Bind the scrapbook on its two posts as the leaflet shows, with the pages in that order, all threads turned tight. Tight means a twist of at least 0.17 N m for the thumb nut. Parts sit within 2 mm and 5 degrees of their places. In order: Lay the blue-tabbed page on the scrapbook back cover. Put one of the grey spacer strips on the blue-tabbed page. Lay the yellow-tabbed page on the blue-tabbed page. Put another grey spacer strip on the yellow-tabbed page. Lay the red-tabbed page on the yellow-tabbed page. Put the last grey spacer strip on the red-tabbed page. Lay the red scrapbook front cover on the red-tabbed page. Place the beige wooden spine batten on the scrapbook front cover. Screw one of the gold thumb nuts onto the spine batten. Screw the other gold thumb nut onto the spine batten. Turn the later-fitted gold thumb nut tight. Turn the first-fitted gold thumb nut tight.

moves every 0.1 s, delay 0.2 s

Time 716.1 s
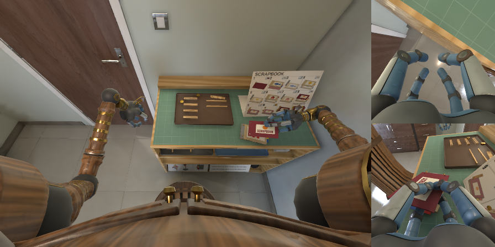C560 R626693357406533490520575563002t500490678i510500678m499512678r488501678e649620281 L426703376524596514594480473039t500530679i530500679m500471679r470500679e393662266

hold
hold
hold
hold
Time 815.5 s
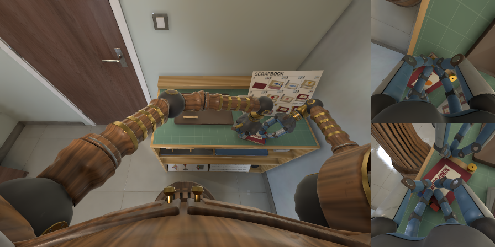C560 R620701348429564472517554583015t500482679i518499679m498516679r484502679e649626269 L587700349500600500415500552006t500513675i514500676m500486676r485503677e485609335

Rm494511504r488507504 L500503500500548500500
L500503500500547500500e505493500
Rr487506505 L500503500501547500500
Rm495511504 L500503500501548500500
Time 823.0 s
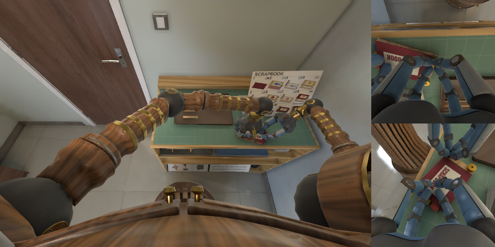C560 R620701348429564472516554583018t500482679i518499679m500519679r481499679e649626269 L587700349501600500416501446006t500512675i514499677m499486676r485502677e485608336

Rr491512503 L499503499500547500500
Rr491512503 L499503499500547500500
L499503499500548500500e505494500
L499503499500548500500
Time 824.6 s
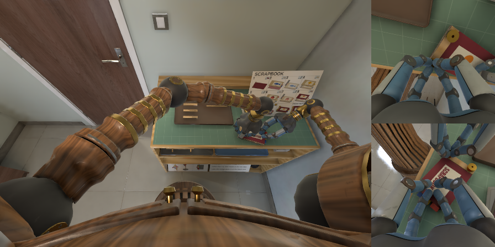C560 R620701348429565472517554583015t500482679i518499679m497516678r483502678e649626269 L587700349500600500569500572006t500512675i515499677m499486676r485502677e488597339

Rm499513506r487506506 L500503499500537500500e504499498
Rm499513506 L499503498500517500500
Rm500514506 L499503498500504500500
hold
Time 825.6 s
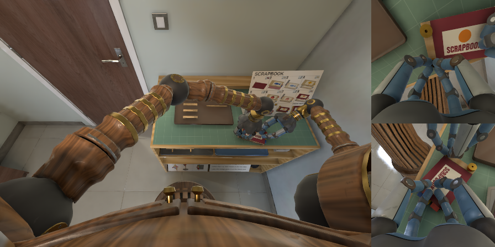C560 R620701347429564472517554582016t500482679i518499679m500517679r484501678e649626269 L586700349499600500595501530007t500513675i515499676m499486676r485502676e488597339

Rm498515506r483504506 L498501499500451500500t500507503i509500503m500491503r491500503
Rr483504507 L499501499500451500500t500502500i503500501m500497501r497500501
L500500499501451500500
Rr483503507 L499499499501452501500t500499500r501500500
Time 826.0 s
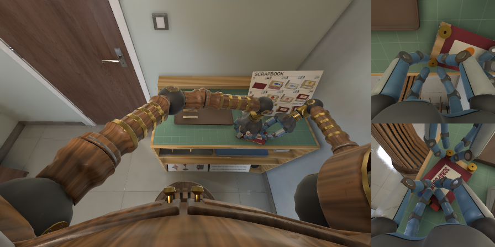C560 R620701347429565472517554583017t500482679i518499679m500518679r483501678e649626269 L587701348500600499557500582035t500527679i527500679m500473679r473500679e485608335

Rr482503507 L499500499500452500500
L499500499500452500500e502508495
L499500499500452500500
L500499499500452500500
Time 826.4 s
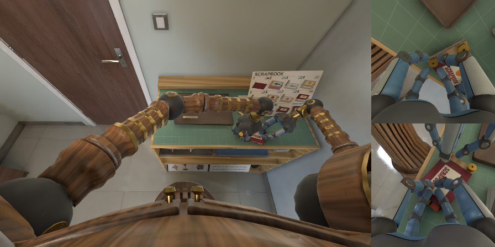C560 R620701348429565472517554583017t500482679i518499679m501518679r483501678e649626269 L586701349500600500487500599034t500527679i527500679m500473679r473500679e484613333

Rr481502507 L500499499500452500500
Rm497515506 L499500499500453500500e504507494
L499500499500453500500
L499500499500452500500
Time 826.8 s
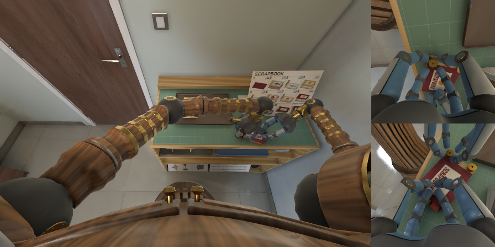C560 R620701348429565472517554583017t500482679i518499679m501518679r483501678e649626269 L587700348500600499424501564034t500526679i527500679m500473679r473500679e484617331

Rr481502507 L499500499500452500500e504508493
Rr480502507 L499499499500452500500
Rr480501507 L499499499500452500500
L499500499500452500500
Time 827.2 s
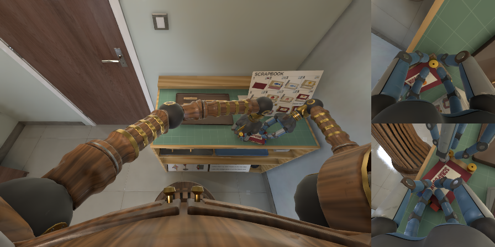C560 R620701348429565472517554583017t500482679i518499679m501518679r482500679e649626269 L587701349500600500400500497034t500526679i527500679m500473679r473500679e484622328

L499500499500452501500e505507492
Rr482505506 L500499499501451501500
Rm496514505r483506506 L500499499501450500500
L499500499500450500500e504508491
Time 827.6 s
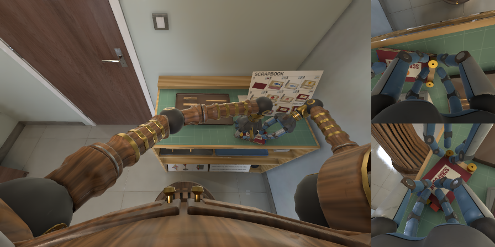C560 R620701348429564472517554583018t500482679i518499679m501519679r480497679e649626269 L587700349500600500429500430034t500526679i527500679m500473679r473500679e485626324

Rr484507506 L499500500500450500500
L500499500501450500500
Rm495513504r485508506 L499500499501450500500e505507490
L499500498501450500500
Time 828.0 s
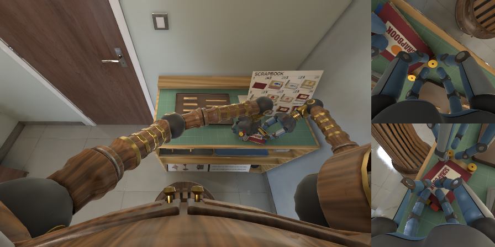C560 R620701348429564472517554583018t500482679i518499679m501519679r480498679e649626269 L587700349500600499498499400034t500526679i527500679m500473679r473500679e486630320

Rm495512504r486509506 L500499499501450500500
L499500499500450500500e506507490
Rm495511504 L499500499500450500500
Rr486509505 L499502499501450500500
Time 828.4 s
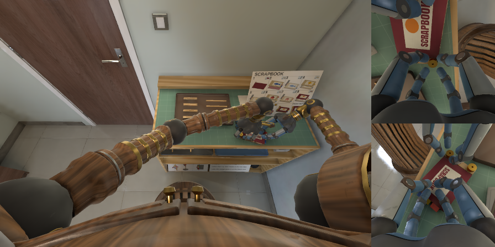C560 R620701348429564472516554583019t500482679i518499679m501520679r480498680e649626269 L587701349500600500568500427034t500526679i527500679m500473679r473500679e488634315

Rm494510504r486510505 L499502499501463500500
Rr487510505 L499501499501484500500
Rm494509504
Rr487511504 L500499500500500500500
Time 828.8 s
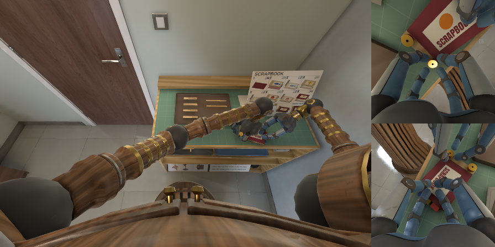C560 R620701348429564472516554582019t500482679i518499679m501520679r480498680e649626269 L586701349500600500598500481034t500526679i527500679m500473679r473500679e489637311

Rm493508504 Le502495504
Rr488511504
Rr488512504
Rm493508503r489512504 Lt500499500i499500500m500501500r501500500
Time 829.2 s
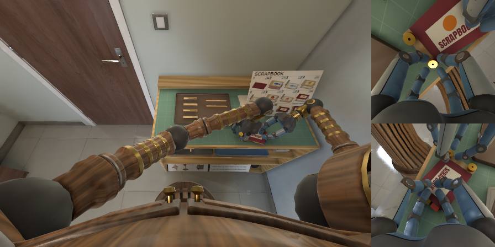C560 R620701348429564472517554582019t500482679i518499679m501520679r480498679e649626269 L587701349500600500598500481034t500526679i527500679m500473679r473500679e489636312

Rm493507503r489513504 L499500499500501500500t500494500i494500500m500506500r505500500
L499500499500502500500
Rr490513504 L499499499500502500500t500494500i494500500m500506500r506500500
Rm492507503r490514504 L499499499500502500500t500494500i494500500m500506500r506500500
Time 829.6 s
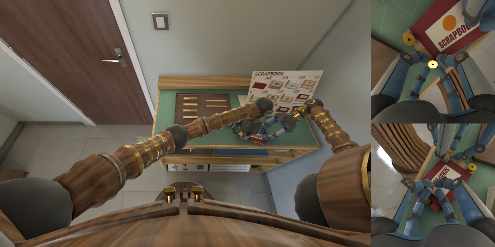C560 R620701348429564472517554582019t500482679i518499679m501520680r480498679e649626269 L587701349500600500598500480025t500522679i523500679m500477679r477500679e489636312

Rm492506503 L499499499500504500500t500496499i494500499m500506499r506500499
L499500499500507500500t500499499i499500499m500501499r506500500
Rr491515503 L499500499500519500500t500491495i488501494m500511494r510500495
Rm492506502 L499500500500536500500t500482490i475501485m500524486r522500486
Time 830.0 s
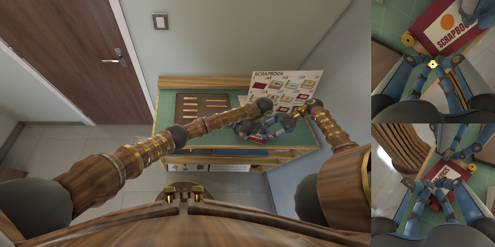C560 R620701348429564472517554582018t500482679i518499679m501519680r480498680e649626269 L587701349500600500596500474020t500520680i521499680m500479680r481500680e489636313

L499500500500546500500t500474484i463501475m500535476r533499475e498490511
Rm491505502r491515503 L499500500500549500500t500474484i463501474m500536475r534499475
L500503499500549500500t500483489i471501480m500528480r528499480
Rr491514503 L500503499499548500500t500482488i470501479m500529479r529498479
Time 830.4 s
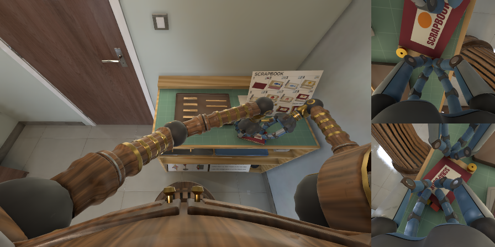C560 R620701348429564472517554582018t500482679i518499679m500519679r482500679e649626269 L587700349500600501562501421005t500511676i514499677m500486677r486502677e487633317

L499503499499548500500i470501478m500530478r530498478e498490511
L499503499500549500500t500482487
R498505499r488511504 L499503499500549500500
Rm494508503 L499503499499549500500
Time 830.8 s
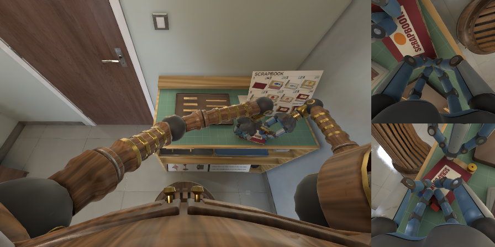C560 R620701348429564472517554582016t500482679i518499679m499517679r484503678e649626269 L587700349500600501492501400005t500511676i514498677m499486677r485502677e486629321

Rr487509505 L499503499499549500500e501488509
Rr486508505 L499503499500548500500
Rm495508503 L499503499500548500500
Rr485507505 L499503499500549500500e502488508
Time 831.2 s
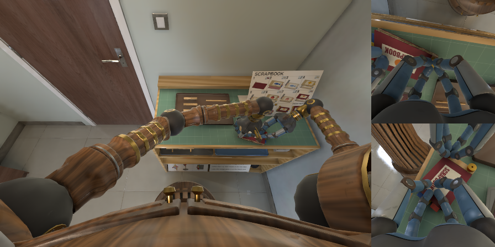C560 R620701348429564472517554583016t500482679i518499679m499517679r484503678e649626269 L587700349500600500426500432005t500511676i514498677m499486677r485502677e485625325

Rm495509503r485507506 L500503499500549500500
Rr485506506 L499503499499549500500
Rr484506507 L499503499499549500500
Rm496510504r484505507 L499503499500548500500e504489506
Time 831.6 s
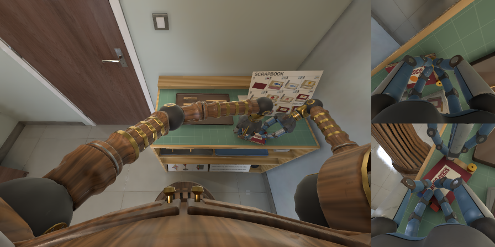C560 R620701348429564472517554583016t500482679i518499679m499517678r484503677e649626269 L587701349500600500400500501005t500511676i514498677m499486677r485502677e485621329

Rr483505507 L499503499500548500500
Rr483504507 L499503499500549500500
Rm497510505r482504507 L499503499500549500500
Rm497511505 L500503499500549500500e505489504
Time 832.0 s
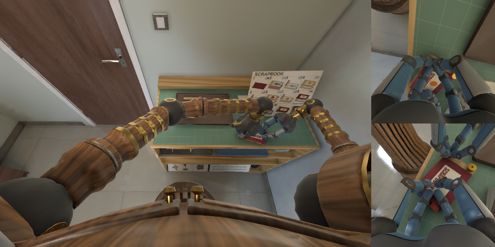C560 R620701348429564472516554583016t500482679i518499679m499517678r484502678e649626270 L587701349500600500427500568006t500511676i514498677m499486677r485502677e484616331

Rr481503507 L500503499500549500500
L499503499500549500500
Rm498512505r481502508 L499503499500549500500
Rr480502508 L500503499500549500500e505490503
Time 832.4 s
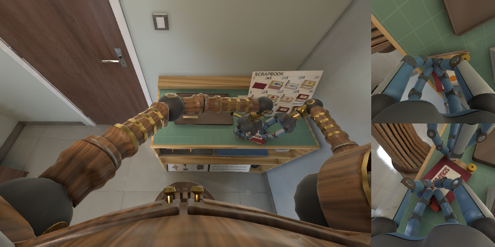C560 R620701348429565472517554583016t500482679i518499679m499517678r484502678e649626269 L587701349500600500493500600006t500511676i514498677m499486677r485502677e485612334

L500503498501536500500
Rm499513506r480501508 L500503498501516500500
Rr479501508
hold
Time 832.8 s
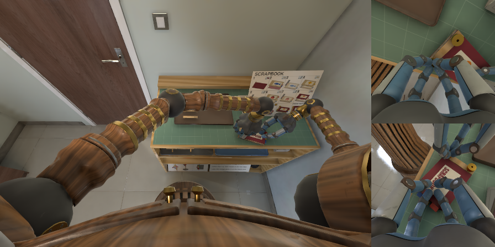C560 R620701348429565472517554583016t500482679i518499679m499517678r483501678e649626269 L587700349500600500543500590006t500512676i514499677m499486677r485502677e485609335

Lm501530478
Rm498513505r480503507 L499501499t500485489i474501481m501526481r526498481
L499499498t500498496i489501492m501510492r511498492
Rm498513505 L500499498500487500500t500511501i507501500m501493500r494498500
L500499499500467500500t500514503i512501502m501487502r488497502
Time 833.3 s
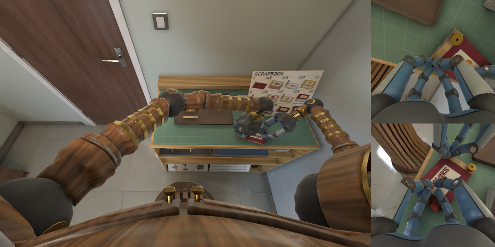C560 R620701348429564472517554583016t500482679i518499679m500518679r482499679e649626269 L586700348500600500543500590006t500512676i515499677m499486676r485503677e485609335

L500498499500455500500t500514504i514500503m500485504r486497503e502506495
Rm498514505r479504507 L499499499500452500500t500507502i509500502m500491503r492499502
L499499499500452500500t500502501i503500501m500497501
L499500499500452500500e502508494
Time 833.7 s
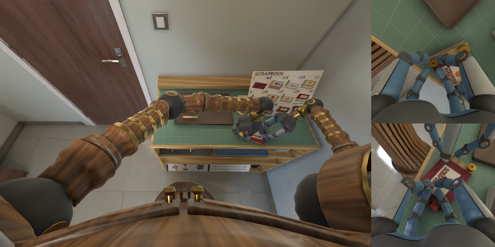C560 R620701348429564472517554583017t500482679i518499679m500518679r482499679e649626269 L587700348500600500484500599034t500527679i527500679m500473679r473499679e485612334

L500500499501452500500i499500500
L500500499500452500500
L499500498500452500500
L499499500500452500500e503507494
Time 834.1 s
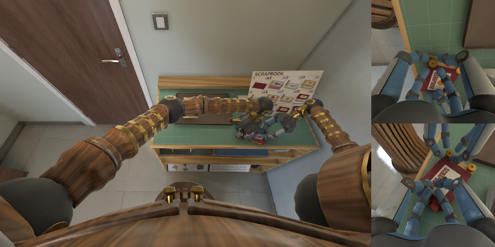C560 R620701348429564472517554583017t500482679i518499679m500518679r482500679e649626269 L587700348500600499421500562035t500527679i527500679m500473679r473500679e484617331

L499500499500452500500
L499499500500452500500
L499500499500453500500
Rm498514506 L500500499501453500500e504506493
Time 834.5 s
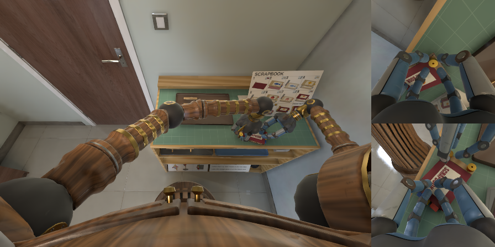C560 R620701348429564472517554583017t500482679i518499679m500518679r482500679e649626269 L587700348500600499400500493035t500527679i527500679m500473679r473500679e484621328

Rr479504507 L499500499500452501500
L499499499500452500500
L499500499500452500500
Rr479505508 L499500499501452500500e504508492
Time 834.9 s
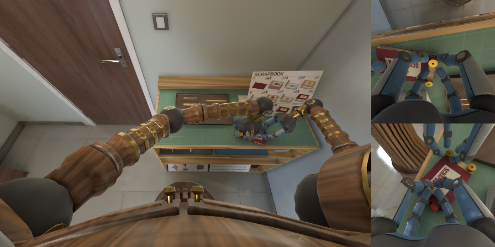C560 R620701348429564472517554583017t500482679i518499679m500518679r482500679e649626269 L587700348500600499431500428035t500527679i527500679m500473679r473500679e485625325

L500499499501452500500
L500500499500452500500
L499500499500452500500
L499500499501453500500e504506492
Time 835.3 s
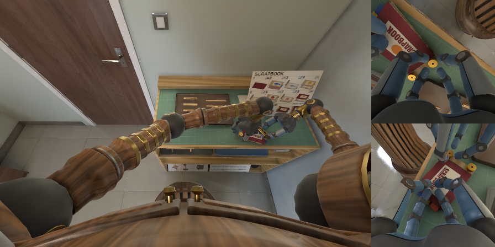C560 R620701348429564472517554583017t500482679i518499679m500518679r482500679e649626269 L587700348500600500498500400035t500527679i527500679m500473679r473500679e486630320

Rr480505507 L500499499501453500500
L499499499500452500500
L499500499500452500500
L499499499501452500500e506505491
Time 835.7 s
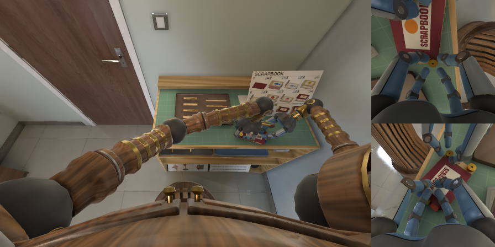C560 R620701348429564472517554583017t500482679i518499679m500518679r482500679e649626269 L587700348500600499566500424035t500527679i527500679m500473679r473500679e487633316

L499501499501452500500
Rm497513505 L500501500501453500500
L500502498500465500500
L499501499500485500500
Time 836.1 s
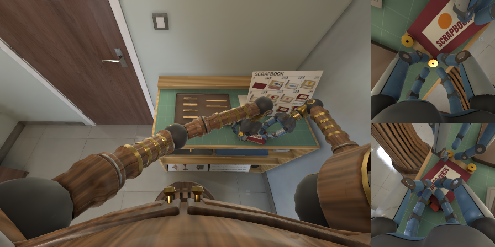C560 R620701348429564472517554583017t500482679i518499679m500518679r482500679e649626269 L587701349500600500599500488035t500527679i527500679m500473679r473500679e489637311

hold
L499499500501500500500
hold
Lt500499500i499500500
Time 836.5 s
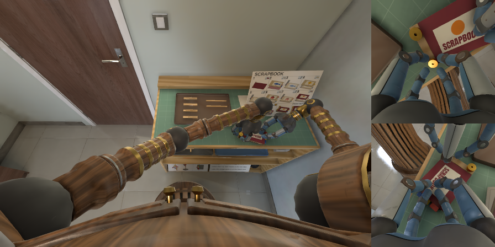C560 R620701348429564472517554583017t500482679i518499679m500518679r482500679e649626269 L587701349500600500600500502035t500527679i527500679m500473679r473500679e489637310

Lt500494500i495500500m500505500r505500500
Li495500500
Lt500494500i494500500m500505500
Lt500494500i494500500m500505500r505500500
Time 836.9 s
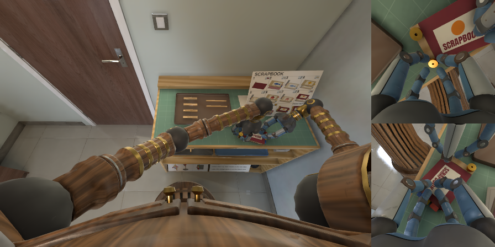C560 R620701348429564472517554583017t500482679i518499679m500518679r482500679e649626269 L587701349500600500600500502027t500523679i524500679m500476679r476500679e489638310

Lt500494500i494500500m500505500r505500500
Lt500500499i499500499m500506500r505500500
Lm500501500r505500500
Rm497512505 Lt500490495i488501494m500510494r509500495
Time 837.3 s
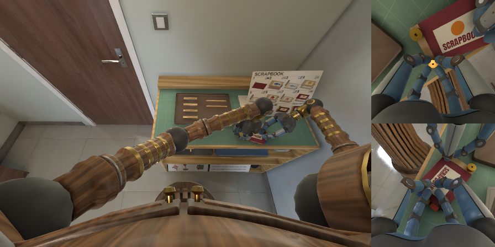C560 R620701348429564472516554583017t500482679i518499679m500518679r482500679e649626269 L587701349500600500600500502019t500519680i520500680m500480680r480500679e489637310

Lt500479490i474500486m500523486r522500486
Lt500480490i474500485m500524485r523500485
Rr481506506 Lt500489494i483500490m500516491r515500491
Lt500490494i482500489m500517490r516500490
